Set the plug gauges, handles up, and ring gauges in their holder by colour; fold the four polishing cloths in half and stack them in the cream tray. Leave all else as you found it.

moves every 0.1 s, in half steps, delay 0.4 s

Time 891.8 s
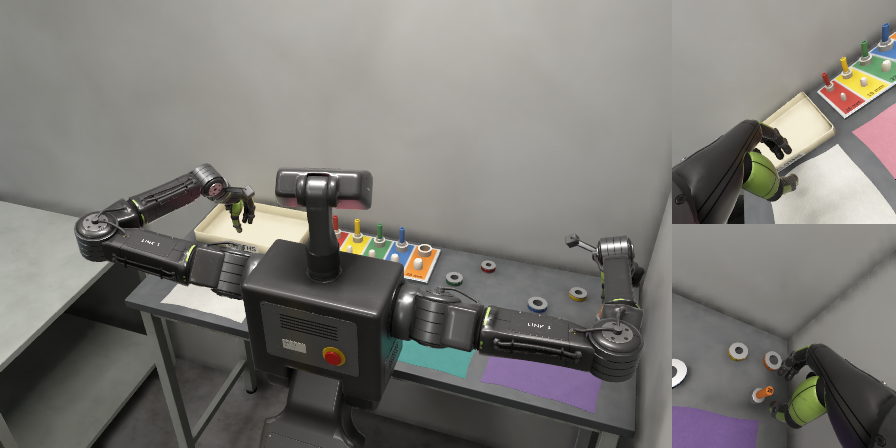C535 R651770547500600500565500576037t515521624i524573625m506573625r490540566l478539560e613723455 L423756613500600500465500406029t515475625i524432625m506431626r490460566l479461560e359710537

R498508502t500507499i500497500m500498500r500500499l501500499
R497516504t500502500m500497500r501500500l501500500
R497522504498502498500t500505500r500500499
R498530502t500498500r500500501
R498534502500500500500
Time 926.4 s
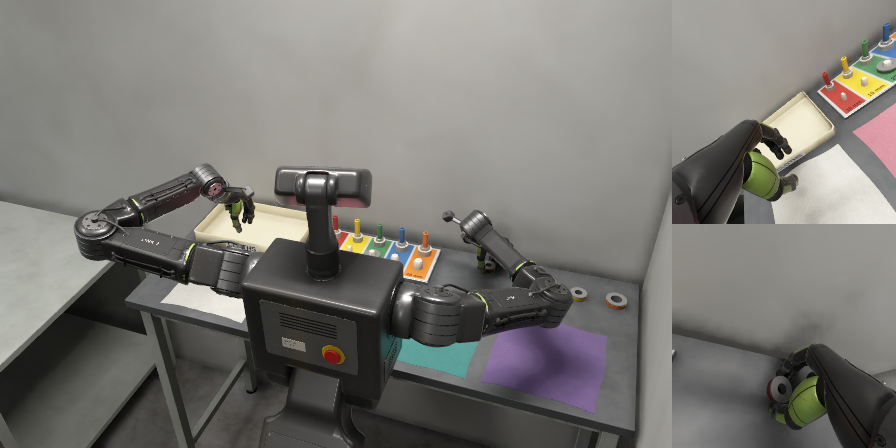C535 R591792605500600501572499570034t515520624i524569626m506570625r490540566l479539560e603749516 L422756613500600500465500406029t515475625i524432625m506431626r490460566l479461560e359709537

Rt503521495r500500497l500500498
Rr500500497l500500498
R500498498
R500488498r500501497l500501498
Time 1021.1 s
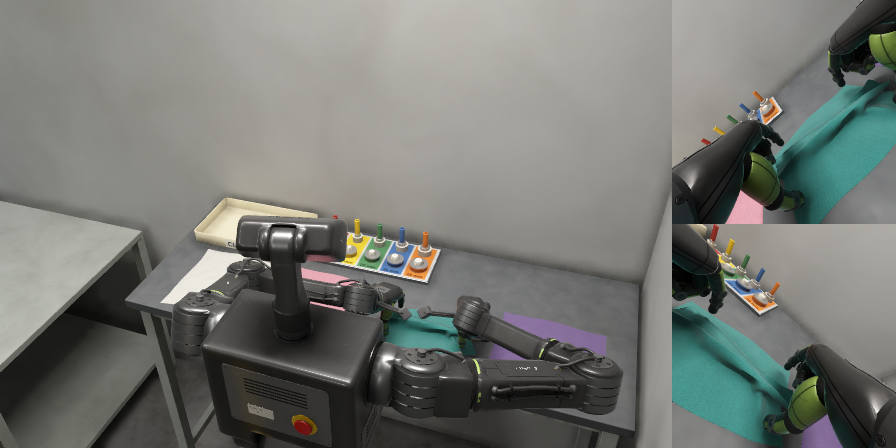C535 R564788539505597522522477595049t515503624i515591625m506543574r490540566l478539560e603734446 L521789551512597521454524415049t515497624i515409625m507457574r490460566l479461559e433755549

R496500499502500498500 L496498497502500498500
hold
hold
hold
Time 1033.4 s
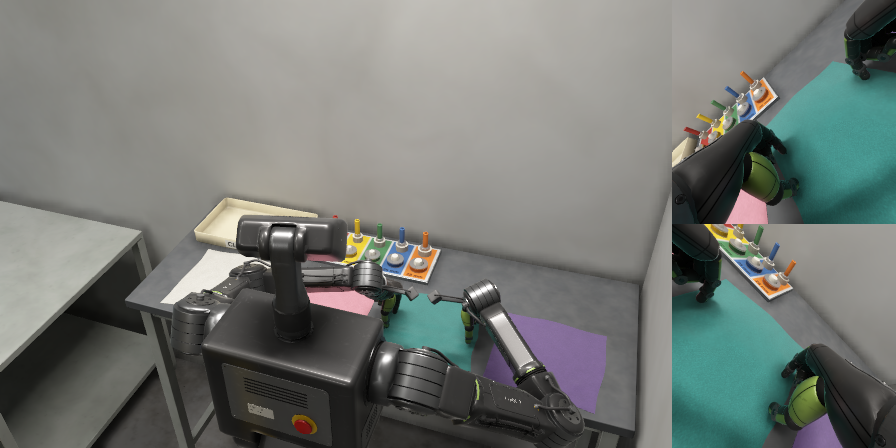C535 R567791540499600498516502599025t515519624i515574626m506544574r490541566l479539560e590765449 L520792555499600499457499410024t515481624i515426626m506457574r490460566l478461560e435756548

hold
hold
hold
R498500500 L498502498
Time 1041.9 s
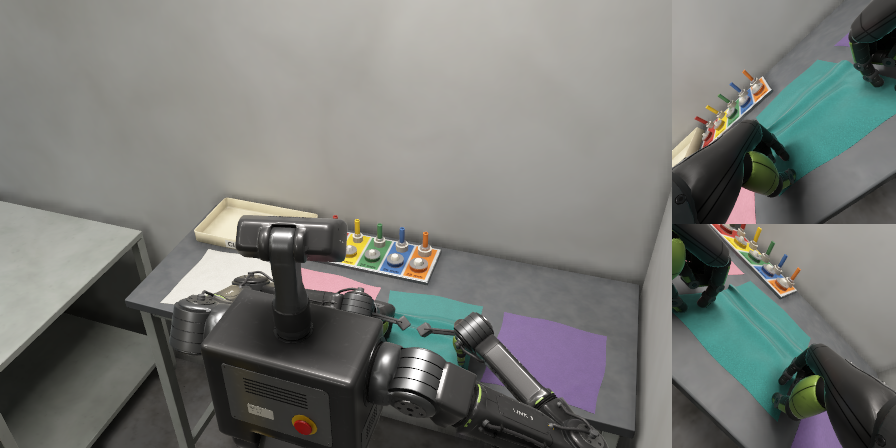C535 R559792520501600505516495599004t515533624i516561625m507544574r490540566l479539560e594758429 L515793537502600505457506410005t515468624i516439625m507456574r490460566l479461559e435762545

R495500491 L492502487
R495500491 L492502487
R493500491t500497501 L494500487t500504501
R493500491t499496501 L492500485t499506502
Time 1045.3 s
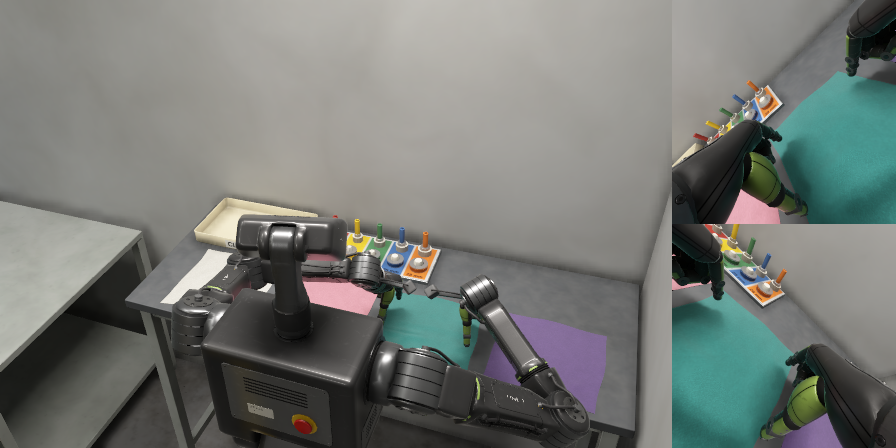C535 R566783537500600501520499598065t515492624i515601625m507544574r490540566l479539560e592762448 L519785555500600501454501411065t515508624i515399625m507456574r490460566l479461559e434748551

hold
hold
Li501500500m499500502
Lt500501500i502498500m499498516r500501506l501501503
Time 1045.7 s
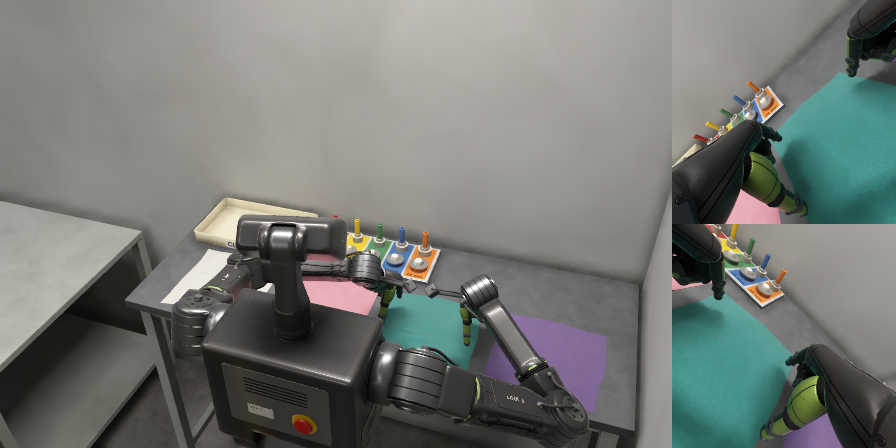C535 R566783538500600501521499598065t515492624i515601625m507544574r490540566l479539560e592762449 L520785556500600501454501411065t515508624i515399625m507456574r490460566l479461559e434748551

Lt500503499i504497499m498484537r499495532l502504516
Lt500504499i505496499m498453546r496464553l498486542
Lm499443532r496438546l493451544
Lm500461512r498445521l490437524
Lm500480501r502471503l495451500
Lm500491500r502486498l500479494
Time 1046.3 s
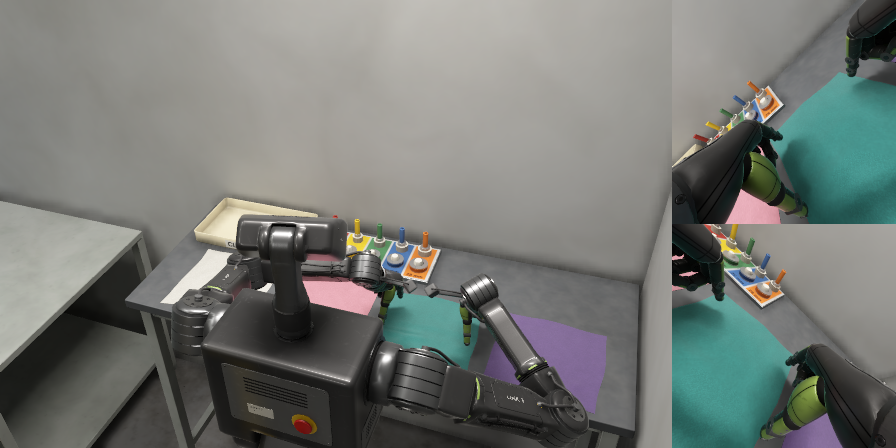C535 R566783538500600501520499598065t515492624i515601625m507544574r490540566l479539560e592762449 L520785556500600501454501411071t515509624i518398625m505449603r490460588l480464571e434748551

hold
Ri500501500m500499502 Ll500497498
Rt500499500i502502500m499501516r500499506l500500502
Rt500497499i504504499m498516537r499505532l501497517
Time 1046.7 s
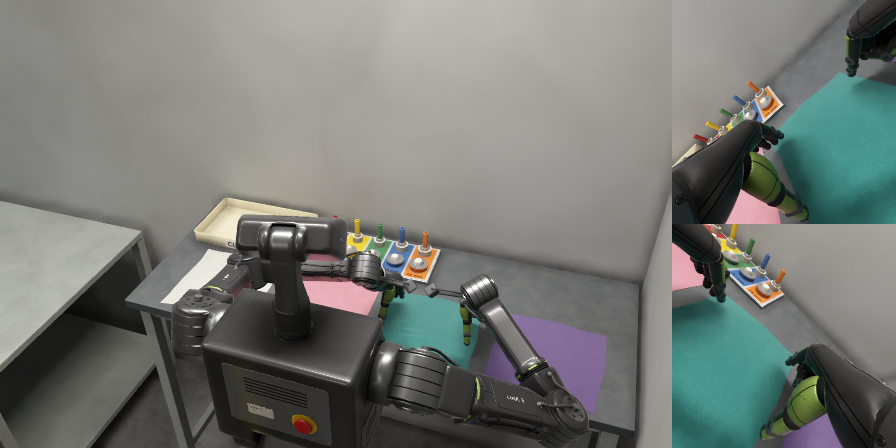C535 R566783538500600501520499598065t515492624i515601625m507544574r490540566l479539560e592762449 L520785556500600501454501411096t515512623i521396625m504396626r488398623l472399604e434748551

Rt500496499i505504499m498549546r496535553l498514541
Ri504503499m499558532r497561546l493549544
Rm500538512r499555521l492562524
Rm500520501r501529502l494546502
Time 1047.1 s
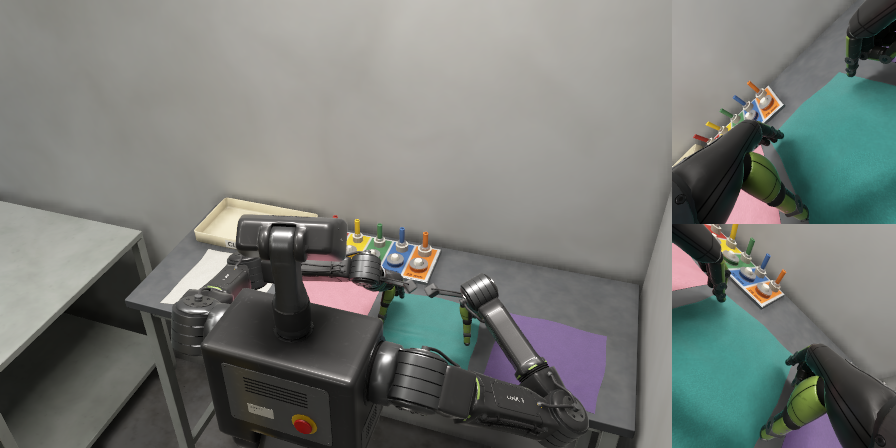C535 R566783538500600501520499598066t515492624i516602625m506543585r490539570l479538561e592762449 L520785556500600501454501411096t515512623i521396625m504394626r488393622l472396602e434748551

Ri500501500r501514498l499522493
Rt501502501i500498501m500498500r500502499l501501500 Lt500498501i500502501m500502500r500503500l500501501
Rt500511501i500484501m500490499r500490499l501492503 Lt500489501i500511500m500512499r500512500l501508505
R498500500t500511501i500486501m500490499r500489500l501495503 L496500499t500489501i500511500
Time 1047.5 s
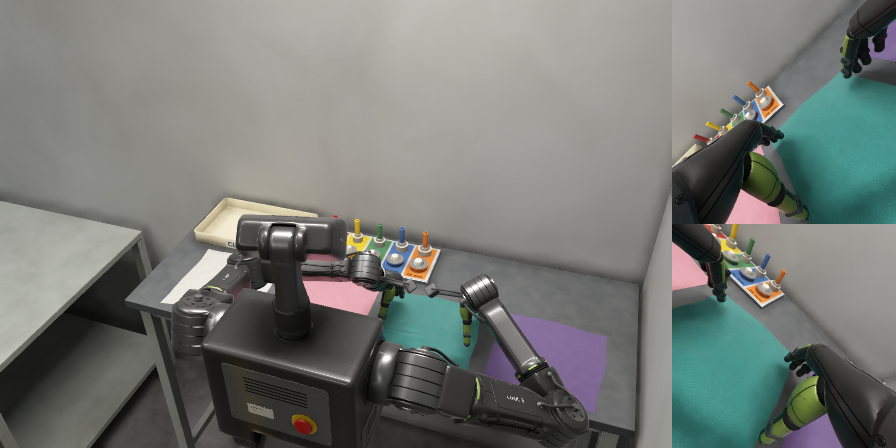C535 R566783538500600501520499598096t515488623i521605624m504599626r487597623l472590608e592762449 L520785556500600501454501411096t515512623i521396625m504394626r488393622l472396602e434748551

R498502498t500513501i500489500m500489500r500488500l500493503 L496502499t500487501i500510500m500512500r499511500l501507503
R496504497i500490499m500488500r500488500l500489502 L498504500i500511500m500513501r500511500l500508503
R496504497i500488500m500488500r500488500l500491502 L498504498i500512500m500512501r500511500l500507503
R498504500t500502498i500490500m500489500r500495500l500495500 L498506498t500497498i500510500m500512500r500511500l500511502
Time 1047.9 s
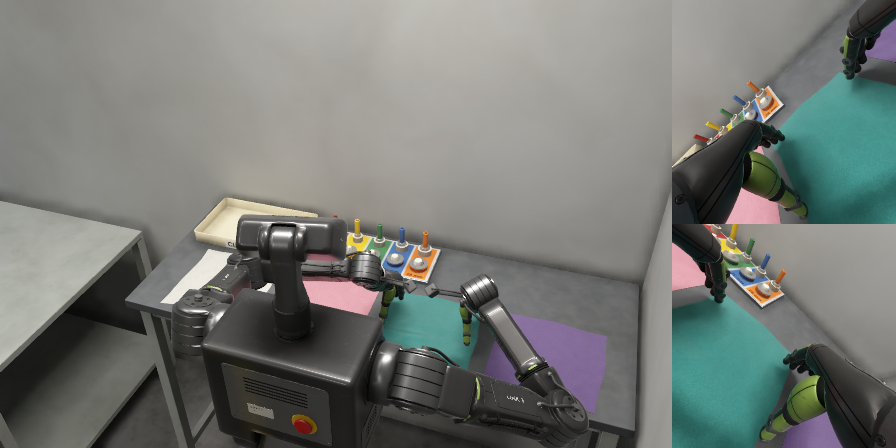C535 R566783538500600501521499598083t515495624i521592626m504595625r488594622l472594607e592762449 L520785556500600501454501411085t515505624i521407626m504403625r488403622l472402606e434748551

R498506500t500507499m500495500r500495500l500496500 L498506498t500493499m500505499r500504500l500508501
R498508500t500509500m500497500 L496508497t500490500m500504500r500505500
R498508498t500501500i500498500 L496508497500502500500t500499500i500502500m500502500l500503500
R496506497t500505500i500496500m500497500 L496508499t501494500i500505499m500504500l500503500
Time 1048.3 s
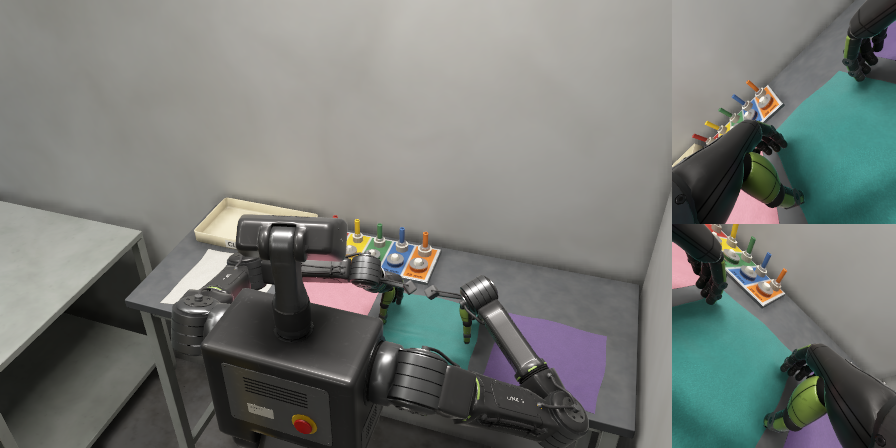C535 R566785538500600501520499598062t515504625i521581625m504583625r488582622l472584609e592762448 L520786556500600501454501411064t515496625i521418626m504416626r488415622l472410609e434749551

R496506499i500500499m500499500 L498506500t500496500i501500500m500501500
R498506500i500501500 L498506500
R498508500t500503500 L498506498500500498500i500498500
R498508498 L498508498
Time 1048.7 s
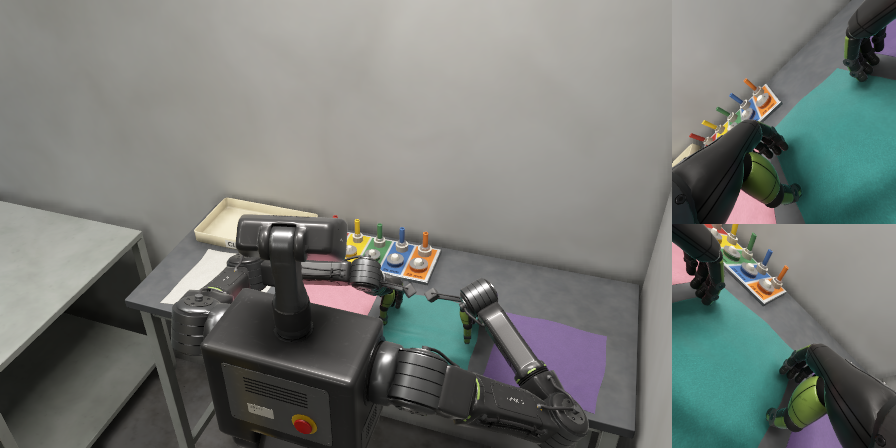C535 R566787538500600501521499598052t515510625i521577625m504578625r488578622l472581610e592763448 L519788556500600501453501412052t515489625i520422626m504422625r488421622l472418609e434750551

R496506497t500501500 L498506498
R498504498 L498506500
R498504500 L498504500
R498504500e496508499 L496504499
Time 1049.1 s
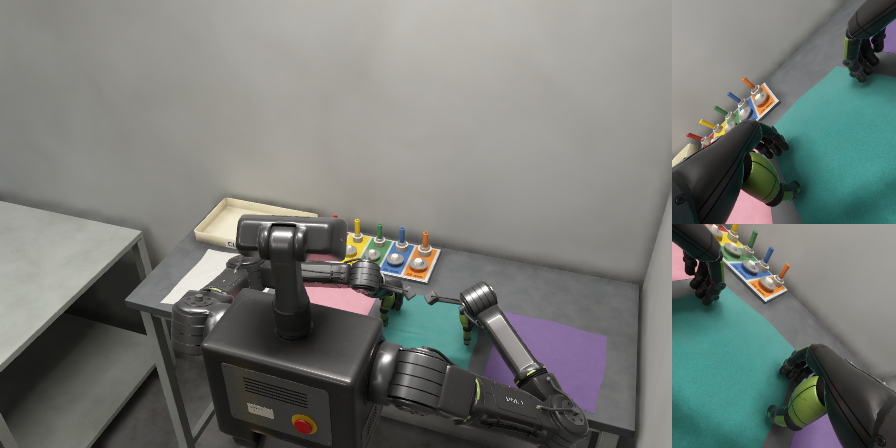C535 R566789538500600501520499598047t515515625i521577625m504577625r488578622l472581610e591763447 L520790556501600501453501412047t515485625i521423625m504423625r488421622l472420609e433751551

Re496508499 L496502497
R498500500 L498500498
hold
R496500497 L498500500
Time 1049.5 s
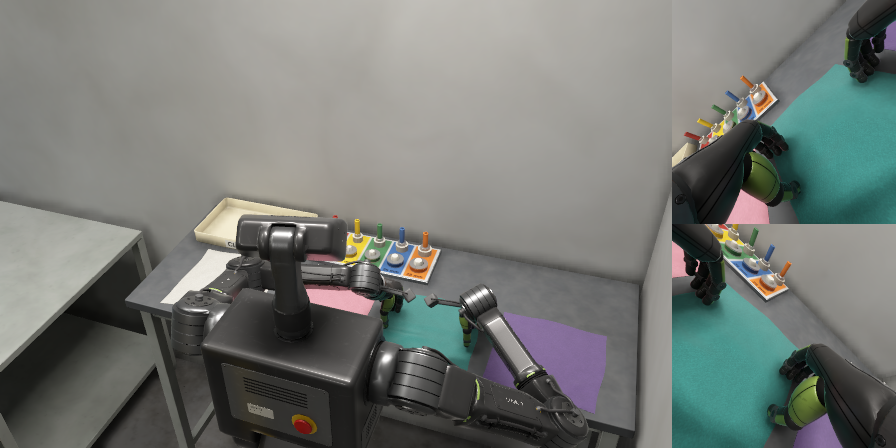C535 R566790538500600501520499598046t515516625i521577625m504577625r488578622l472581610e591764446 L520791556501600501453501412047t515484625i521423625m504423625r488421622l472420609e433752550

hold
hold
hold
R498500500 L498500498
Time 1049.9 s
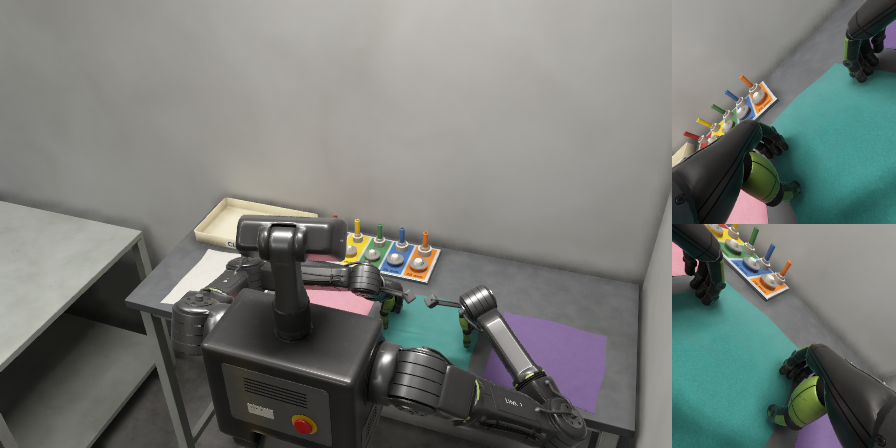C535 R566791538500600501521499598046t515516625i521577625m504577625r488578622l472581610e591765446 L520792556501600501453501412047t515484625i521423625m504423625r488421622l472420609e433752550

R498502500 L498502498
R498504500 L498504500
R498504500 L498504500
R498504500 L496506499
R498506498 L496506499
L498508500
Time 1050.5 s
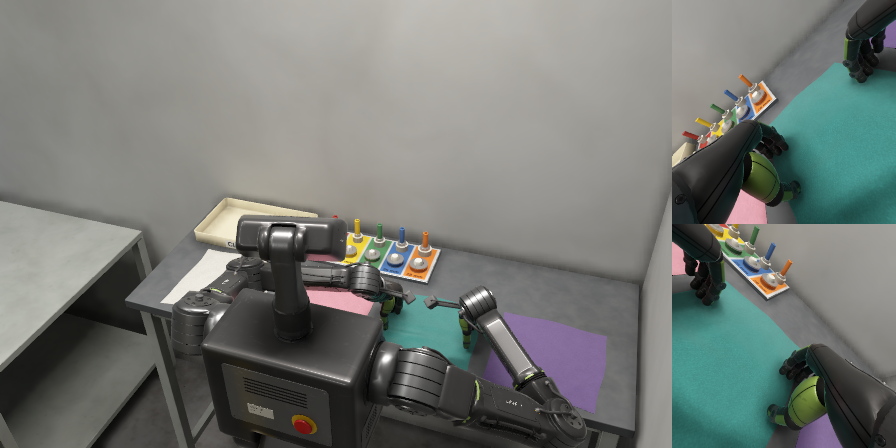C535 R566792538500600501520499598046t515516625i521577625m504577625r488578622l472581610e591765446 L520793556501600501453501412047t515484625i521423625m504423625r488421622l472420609e433753550

hold
R498504500
L496506499500500500500
Lt501499500m500499500
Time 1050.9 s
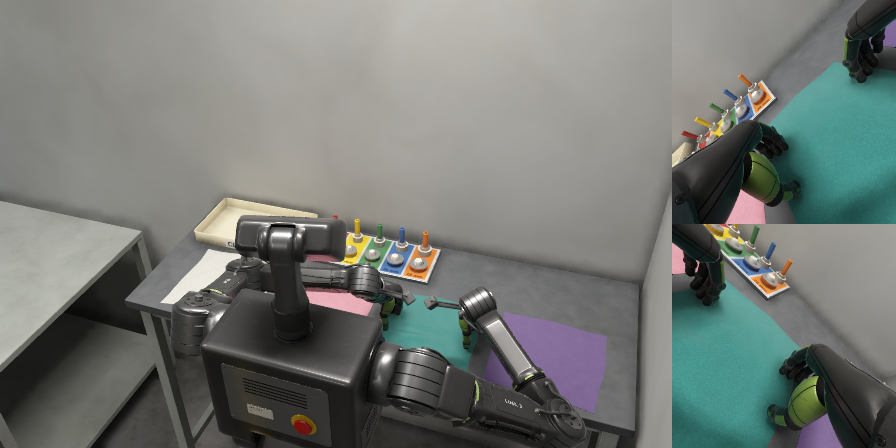C535 R566792538500600501521499598046t515516624i521577625m504577625r488578622l472581610e591765446 L520793555501600501453502412046t515484624i521423625m504423625r488421622l472420609e433753550

Rm499501500
hold
L496506499500500500500
R498504500500500500500 Lt502500500
R498504500498500502500 L498506502498500502500
hold
R498504500498500500500 L496504499498500502500
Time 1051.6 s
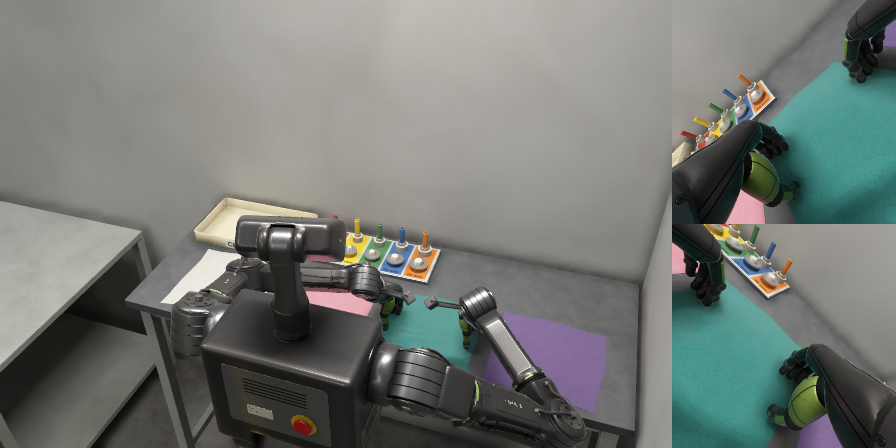C535 R566792538500600501521499598047t515516624i521577625m504578625r488578622l472581610e591765446 L520793555501600501453501412047t514484624i521423625m504422625r488421622l472420609e433753550

R498506498 Lt501499500
Ri500501500m501501501
Lt499500500i500499501m499499501
hold
